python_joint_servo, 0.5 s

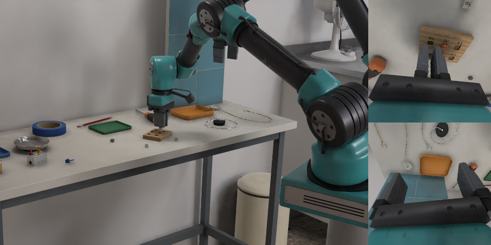R joints -1 31 96 -24 56 15, 636 -337 242, 0 0 -100, 0 100 0, 94. L joints -24 67 74 -24 50 49, 716 -47 44, -1 0 -100, -14 99 0, 9. Camera -407 1624 622, 50 -82 -27, -85 -53 4
right.servo_j([-0.011, 0.542, 1.672, -0.427, 0.976, 0.261])
right.gripper.move(0.094)
left.servo_j([-0.413, 1.175, 1.294, -0.419, 0.870, 0.859])
left.gripper.move(0.009)

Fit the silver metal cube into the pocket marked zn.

left.servo_j([-0.398, 1.215, 1.206, -0.409, 0.910, 0.823])
left.gripper.move(0.000)
